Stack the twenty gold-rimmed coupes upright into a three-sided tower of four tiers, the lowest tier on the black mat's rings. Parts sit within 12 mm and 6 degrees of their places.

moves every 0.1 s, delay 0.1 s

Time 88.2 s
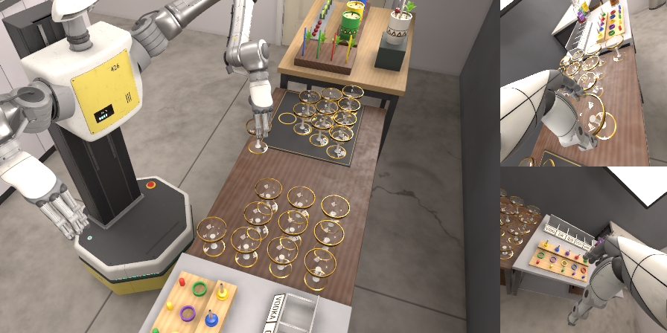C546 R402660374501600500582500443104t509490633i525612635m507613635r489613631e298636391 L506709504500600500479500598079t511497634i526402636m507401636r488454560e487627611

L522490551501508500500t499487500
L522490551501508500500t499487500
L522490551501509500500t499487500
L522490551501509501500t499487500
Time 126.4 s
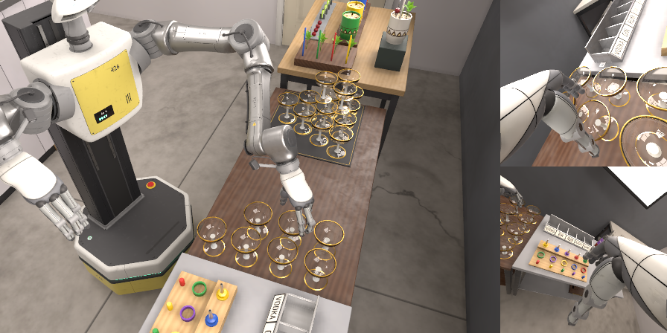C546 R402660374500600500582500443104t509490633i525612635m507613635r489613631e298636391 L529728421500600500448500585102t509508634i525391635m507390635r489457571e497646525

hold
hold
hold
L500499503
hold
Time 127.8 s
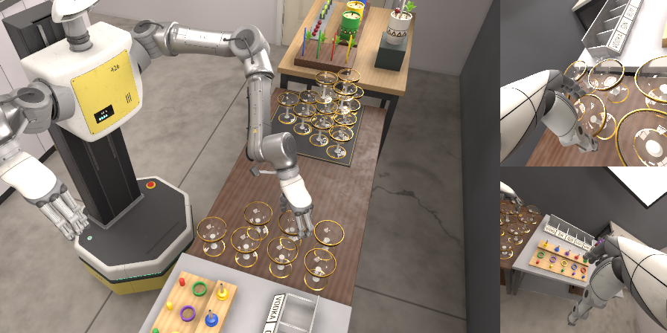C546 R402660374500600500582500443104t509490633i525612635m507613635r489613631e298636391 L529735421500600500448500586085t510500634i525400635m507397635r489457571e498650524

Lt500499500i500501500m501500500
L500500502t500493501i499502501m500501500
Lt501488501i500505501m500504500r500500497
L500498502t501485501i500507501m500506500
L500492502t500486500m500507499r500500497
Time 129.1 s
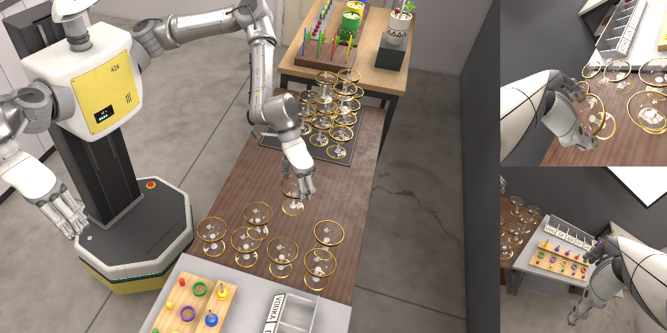C546 R402660374500600500582500443104t509490633i525612635m507613635r489613631e298636391 L531715442500600500448501585079t511497634i526403636m507401635r489455562e500634544

L507490556t501487500e502491549
L509492557t501487501r499498499e499492549
L510493558t501487501e497493548
L511493557t501487501e494494546
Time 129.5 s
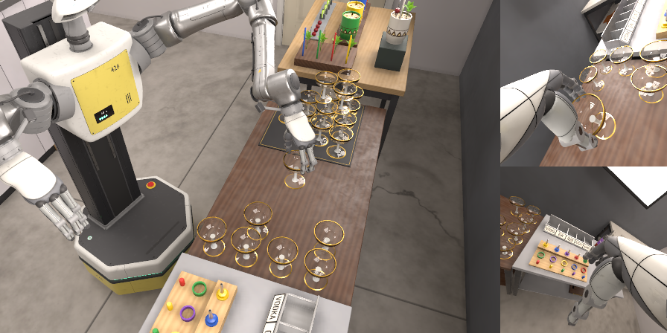C546 R402660374501600500582500443104t509490633i525612635m507613635r489613631e298636392 L534711465500600499448501585079t511497634i526403636m507401635r489454560e501630566

L512493557t501487500e492496545
L513493557t501487500e490497544
L514493556t501487500e489498542
L515493555t501487500e487498539
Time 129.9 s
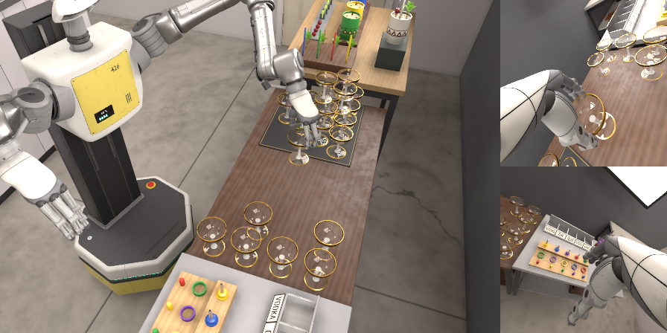C546 R402660374501600500582500443104t509490633i525612635m507613635r489613631e298636391 L539708488500600499448501585079t511497634i526403636m507401635r488453560e497628587

L517493555t501487500
L518493554t501487500
L518493554501500500500t501487500
L519493553t501487501
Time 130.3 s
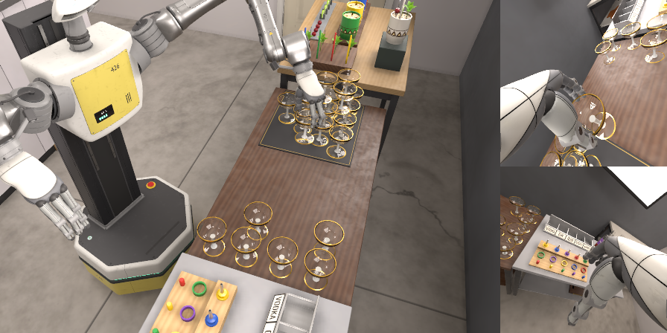C546 R402660374500600500582500443104t509490633i525612635m507613635r489613631e298636391 L547706511500600499448501586079t511497634i526403636m507401635r488453560e491628604

L520493552t501487501
L522494552t501487501e488504521
L522494551t501487500e490504517
L522495549t501487500e493505513
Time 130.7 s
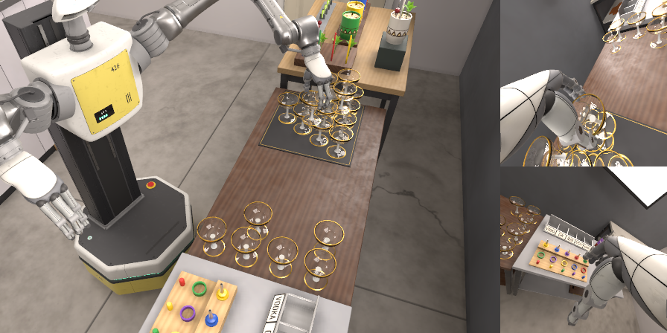C546 R402660374500600500582500443104t509490633i525612635m507613635r489613631e298636391 L555703534500600500448500586079t511497634i526403636m507401635r488453560e485631617

L521498544e496506509
L515502532e499504504
L508505518
L503503507
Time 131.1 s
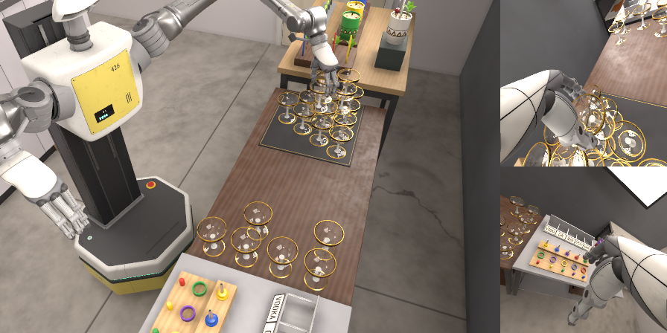C546 R402660374500600500582500443104t509490633i525612635m507613635r489613631e298636391 L563704550500600500448500586079t511497634i526403636m507401635r488453560e482633622

L500501502
hold
hold
hold
hold
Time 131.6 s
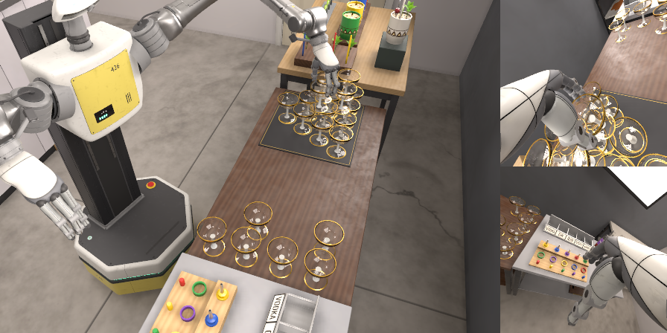C546 R402660374500600500582500443104t509490633i525612635m507613635r489613631e298636391 L564705551500600500448500585079t511497634i526403636m507401635r488453560e482634622

L499498499
hold
L498498499
hold
hold
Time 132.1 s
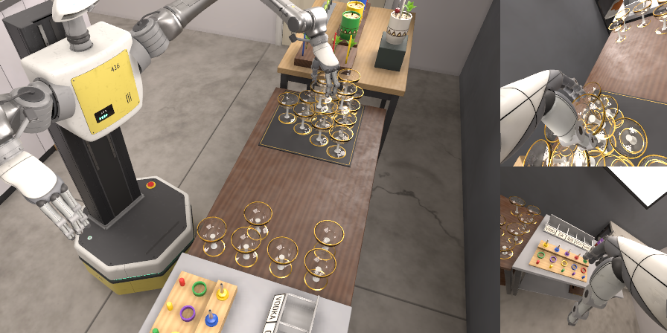C546 R402660374500600500582500443104t509490633i525612635m507613635r489613631e298636391 L563705550500600500448500586079t511497634i526403636m507401635r488453560e482634622

hold
L499503501
L499508501
L499510501
L499508500t501490500i499505500m500505500
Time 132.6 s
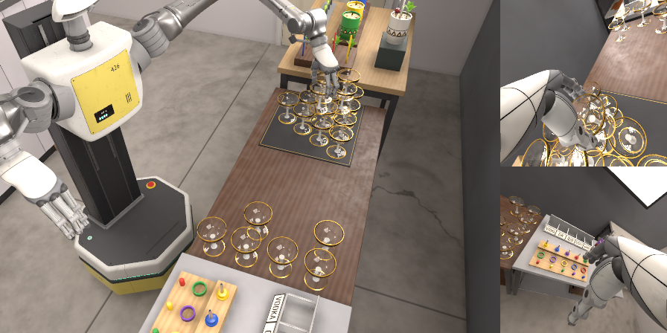C546 R402660374500600500582500443104t509490633i525612635m507613635r489613631e298636391 L563706550500600500448500585079t511497634i526403636m507401635r488453560e482634622

L499506500t500497500i500502500m500502500
L499503500t500501500i500499500m500499500
hold
L499500501i500499500m500499500
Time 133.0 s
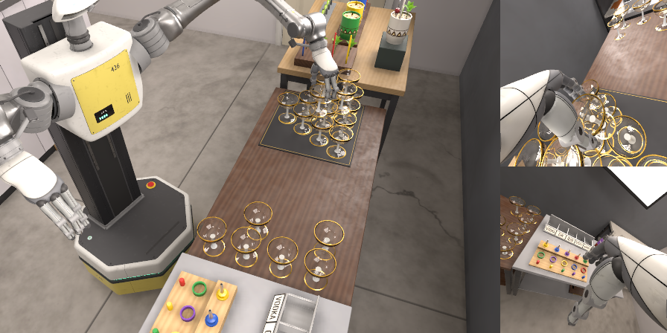C546 R402660374500600500582500443104t509490633i525612635m507613635r489613631e298636391 L563710550500600500448500585080t511498634i526402635m507401635r488453560e483635621

Lt500501500i500499500m500499500
Lt500503500i500497500m500497500
Lt499506500i500493500m500494500r500501503
L499496500t499504500r501503506
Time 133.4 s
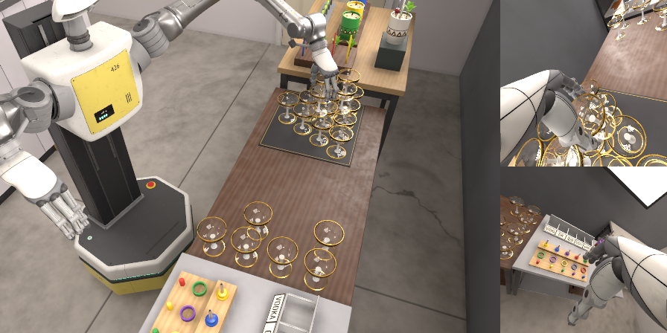C546 R402660374500600500582500443104t509490633i525612635m507613635r489613631e298636391 L563710550500600500448500585086t510501634i526399636m507398635r488453560e483635621

L498489500499501500500r501503507
L497480498t500501500i500498500m500498500r501502507
L495472493t499504500i500496500m500496500r500500505
L490473483
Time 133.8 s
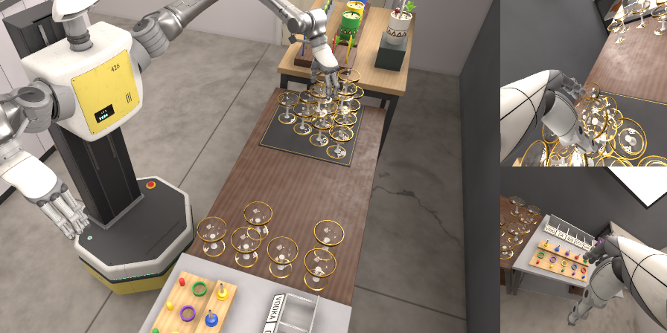C546 R402660374500600500582500443104t509490633i525612635m507613635r489613631e298636391 L563704550500600499449501586095t510504634i526393635m507393635r490457569e482634622

L483482468r500500502e503491491
L477495457e506490486
L474505451
L474510451
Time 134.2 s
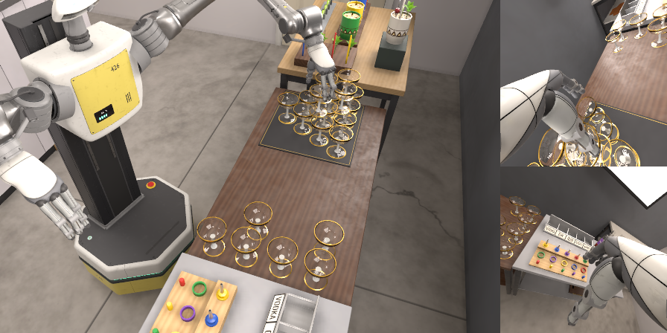C546 R402660374500600500582500443104t509490633i525612635m507613635r489613631e298636391 L556699535500600500449500586102t509508634i526390635m507390635r490457571e483631620

L474512451
L474513451e514493472
L473513451
L473512452
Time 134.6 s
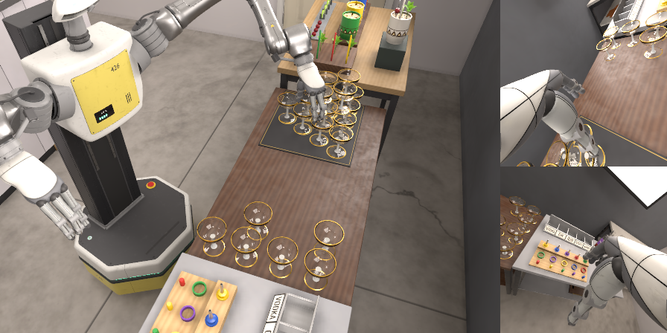C546 R402660374500600500582500443104t509490633i525612635m507613635r489613631e299636391 L545704514500600500449500586102t509508634i526390635m507390635r490457571e488629610

L474513452
L474513452
L474513452e515502461
L474512452
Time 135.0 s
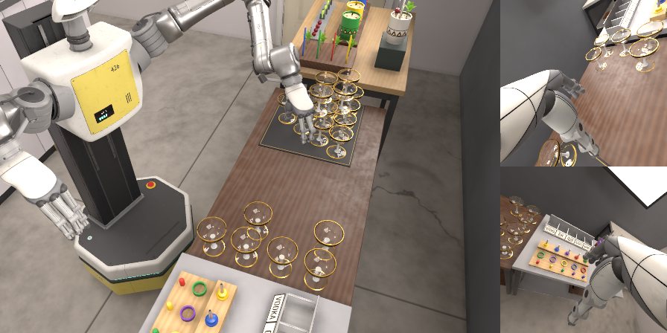C546 R402660374500600500582500443104t509490633i525612635m507613635r489613631e298636391 L535710493500600500449500586102t509508634i526390635m507390635r490457571e495629596

L474512451
L475512452
L475512452
L475512452e508512452
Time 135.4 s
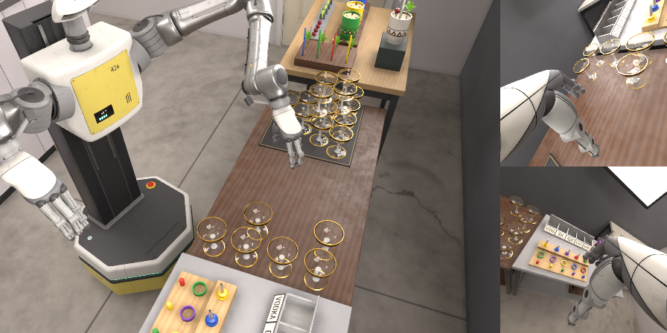C546 R402660374500600500582500443104t509490633i525612635m507613635r489613631e298636391 L524715472500600500449500586102t509508634i526390635m507390635r490457571e501631579

L474513452e505511450
L474512452
L475512452
L476512453
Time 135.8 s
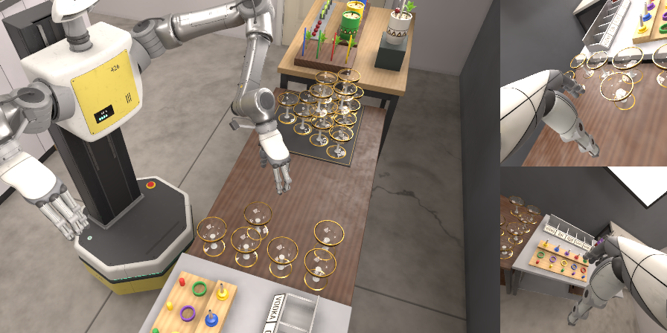C546 R402660374500600500582500443104t509490633i525612635m507613635r489613631e298636391 L514721451500600500449500586102t509508634i526390635m507390635r490457571e503636558

L476513456e494513451
L479512462e493513457
L486509474
L493506487
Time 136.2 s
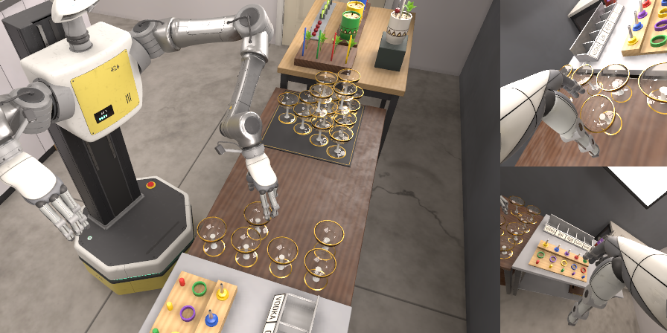C546 R402660374500600500582500443104t509490633i525612635m507613635r489613631e298636391 L505727432500600500449500586102t509508634i526390635m507390635r490457571e501641539

L497502496
hold
hold
hold
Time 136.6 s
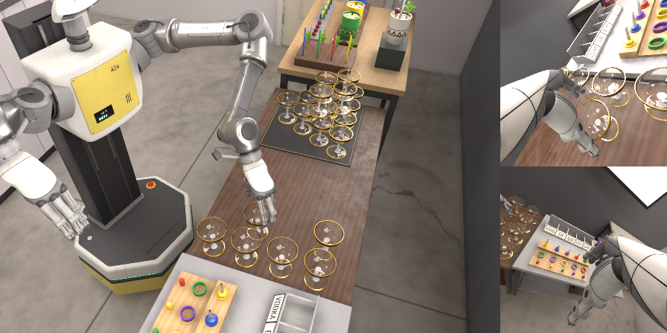C546 R402660374500600500582500443104t509490633i525612635m507613635r489613631e298636391 L503728430500600500449500586102t509508634i526390635m507390635r490457571e501644535

L500499501
hold
L501499502
hold
hold
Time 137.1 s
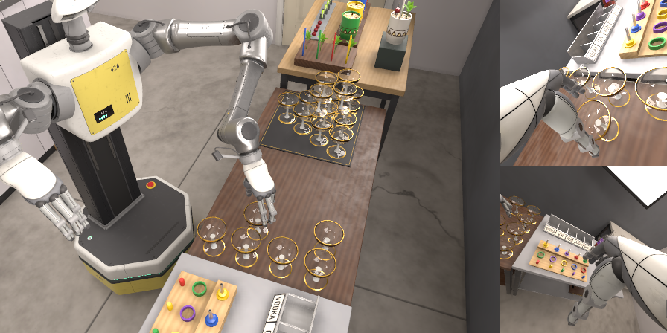C546 R402660374500600500582500443104t509490633i525612635m507613635r489613631e298636391 L504728430500600500449500586102t509508634i526390635m507390635r490457571e501644535

L500499502
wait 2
L499505501500499500500
L499511501t500499500i500501500m500501500
L500515501t501496500i500505500m500505500
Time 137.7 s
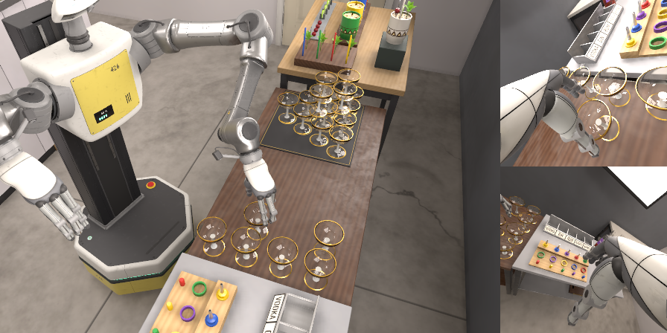C546 R402660374500600500582500443104t509490633i525612635m507613635r489613631e298636391 L504729430500600500448500586102t509508634i526390635m507390635r490457571e501644535

L501514501t501493500i500508500m500508500
L500511502500500499500t502491500i500509500m500510500
L499507502t502490500i500510500m500511500
L499503501500500500500t500499500i499500500m500501500
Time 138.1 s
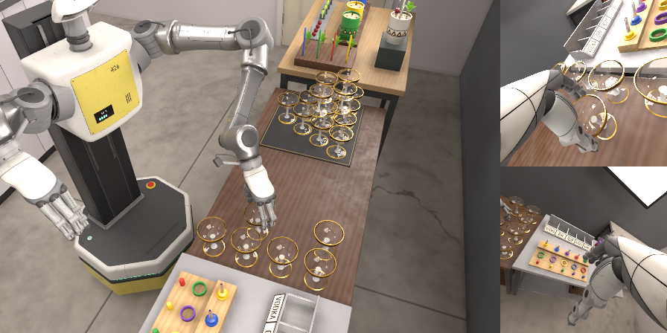C546 R402660374500600500582500443104t509490633i525612635m507613635r489613631e298636391 L504735430500600500448500585087t510501634i526398636m507398635r490457571e502649535

Lt500496500i500501500m500502500r500500499
Lt500490501i499502500m500503500r500500497
Lt500486501i500506501m500506500
Lt500488501r500500497
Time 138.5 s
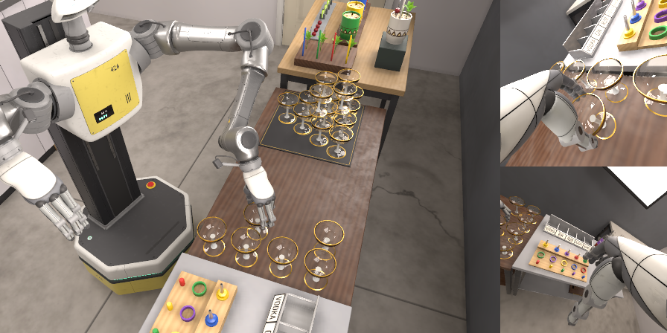C546 R402660374500600500582500443104t509490633i525612635m507613635r489613631e298636391 L504736430500600500448500585080t511497634i525401636m507400635r490457569e502650534

L499494504t500488500i500507500m500509499r500500497
L498488508500501500500t500488500r500500497e499488504
L495480521500502500500t500488500r500500497
L492475536500503500500t500487500m500507500r500500497
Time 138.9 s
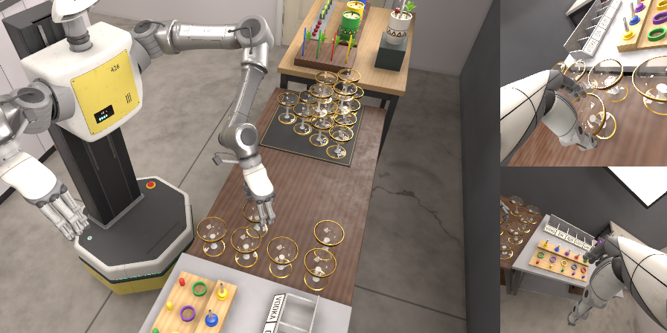C546 R402660374500600500582500443104t509490633i525612635m507613635r489613631e298636391 L503733432500600500449500586079t511497634i526402635m507401635r490457566e502648535

L490476547500504500500t500487500r500499497
L490478553500505500500t500487500r500499497
L491482555500506501500t500487501e501482552
L493484556501507501500t500487501r500499498e498482553
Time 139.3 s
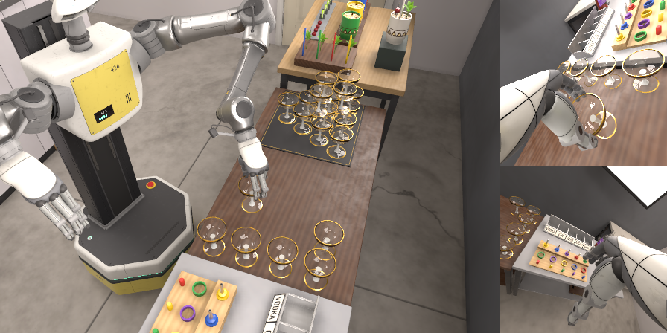C546 R402660374501600500582500443104t509490633i525612635m507613635r489613631e298636391 L499724452501600499454501589079t511497634i526402635m507401635r490456562e504640553

L496484557501507501500t500487501e494484555
L498485558501507501500t500487500r499498499e491486558
L501486558501508500500t500487500e486486558
L503486557501508500500t500487500e482486557
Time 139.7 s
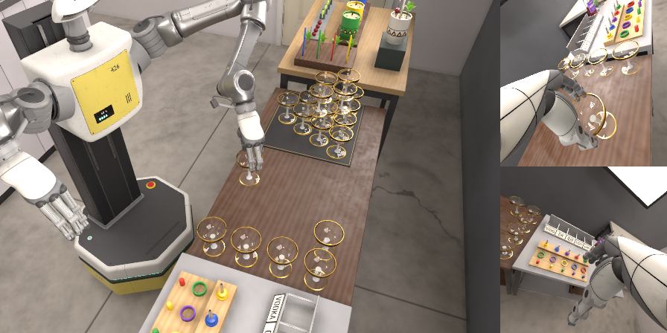C546 R402660374501600500582500443104t509490633i525612635m507613635r489613631e298636391 L497717475501600499464501593079t511497634i526402635m507401635r489454560e502634578

L506487557501508501500t500487500e478487556
L510488557501509501500t500487500e474487555
L513488556500509501500t500487500e471490551
L516488555500508500500t500487500e470498551
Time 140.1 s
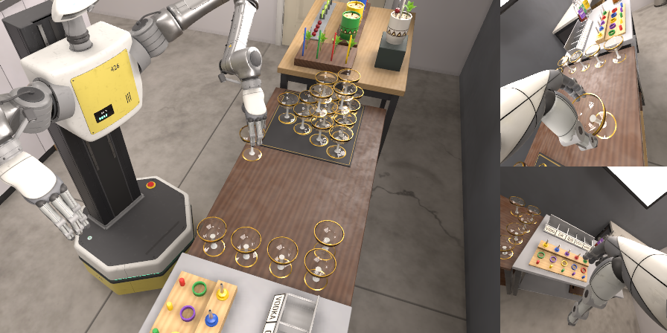C546 R402660374501600500582500443104t509490633i525612635m507613635r489613631e298636391 L501713499500600500475500597079t511497634i526402635m507401635r489453560e492629603

L519488554501508500500t500487500e472505546
L521489553501509500500t500487501
L524489552501509500500t500487501
L527489550501509500500t500487501
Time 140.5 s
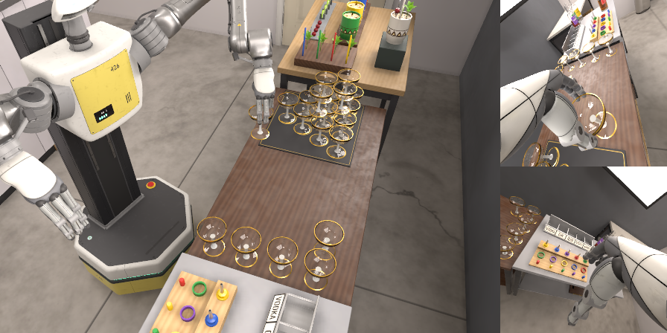C546 R402660374501600500582500443104t509490633i525612635m507613635r489613631e298636391 L509708521501600499487501599079t511497634i526402635m507401635r489453560e479631623

L529490549501508501500t500487500
L531490548501508501500t500487500
L534490546501508500500t500487500
L537491544501507500500t500487500
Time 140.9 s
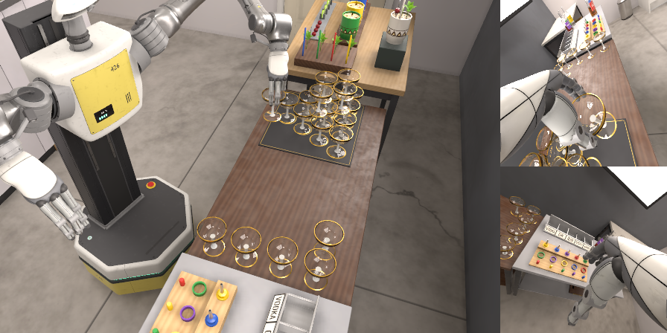C546 R402660374500600500582500443104t509490633i525612635m507613635r489613631e299636391 L521705541500600499499501600079t511497634i526402635m507401635r489453560e472635633

L539493543501507500500t500487500
L541494541501507500500t500487500
L541497538501506500500t500487500e514493483
L540499534501505500500t500487501e517493479
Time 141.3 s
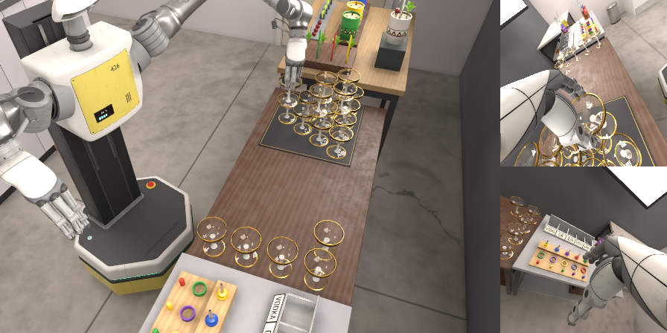C546 R402660374500600500582500443104t509490633i525612635m507613635r489613631e299636391 L537702559500600499509501600079t511497634i526402635m507401635r489453560e472635633

L531502525501503499500t500487501e516495481
L519506516501502499500t500487501
L509505508t500487500
Lt500487500i499506501
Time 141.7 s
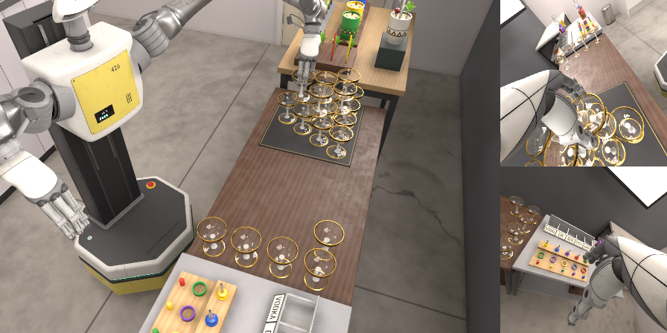C546 R402660374500600500582500443104t509490633i525612635m507613635r489613631e299636391 L549704568500600500514500599079t511497634i526402635m507401635r489453560e478634626

Lt500487500
Lt500487500
Lt500487500i499506500
Lt500487500
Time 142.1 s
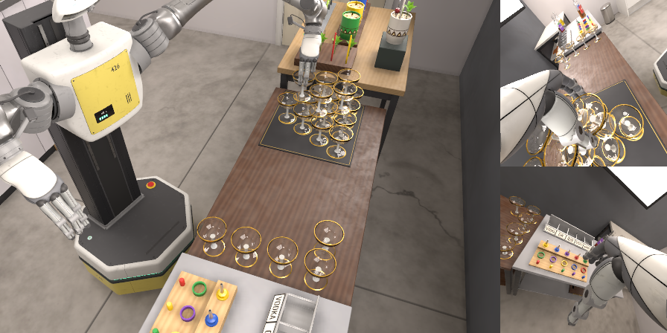C546 R402660374500600500582500443104t509490633i525612635m507613635r489613631e299636391 L549705568500600500514500599079t511497634i526402636m507401635r489453560e479634626

Lt500487500
L498498500t500487500
Lt500487500
L498499500t500487500
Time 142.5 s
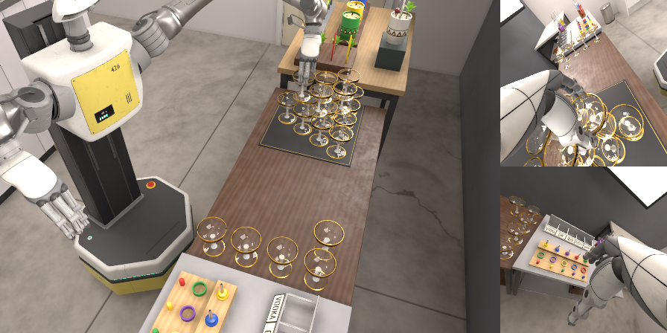C546 R402660374500600500582500443104t509490633i525612635m507613635r489613631e299636391 L549705568500600500514500599079t511497634i526402636m507401635r489453560e479634626

Lt500487500
Lt500487500
L499500500t500487500
L499504500t500487500
L499508499499500501500t500487501
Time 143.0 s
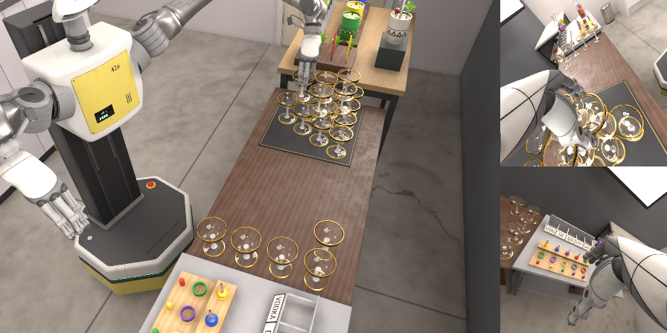C546 R402660374500600500582500443104t509490633i525612635m507613635r489613631e299636391 L549705568500600500514500599079t511497634i526402636m507401635r489453560e479634626

L499509499t500487501
L499507500t500492500i500504500m500504500
L499505501t500499500i500501500m500501500
Lt500500499i500499500m500499500
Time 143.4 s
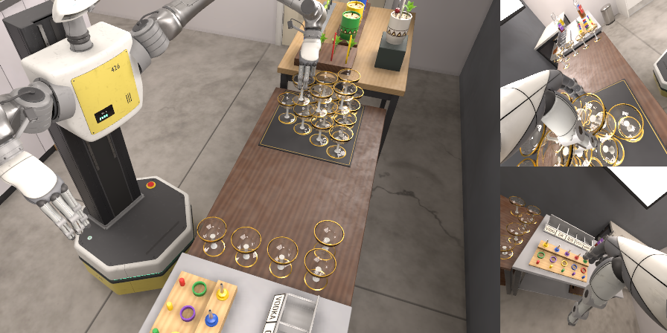C546 R402660374500600500582500443104t509490633i525612635m507613635r489613631e299636391 L549709568499600499514501599079t511497634i526402636m507401635r489453560e480634625

L499500500t500501500
Li500499500m500499500
Lt500501500i500499500m500499500
Lt499503500i500496500m500496500
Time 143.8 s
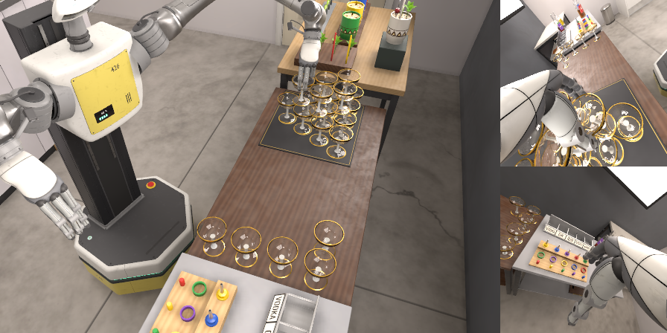C546 R402660374500600500582500443104t509490633i525612635m507613635r489613631e299636391 L549710568499600499514501599083t510499634i526401635m507400635r489453560e480635625

Lt499505500i500493500m500494500r500502504
L499495500500500499500r501503507
L499490500501500499500r501503507
L498482500r500501506
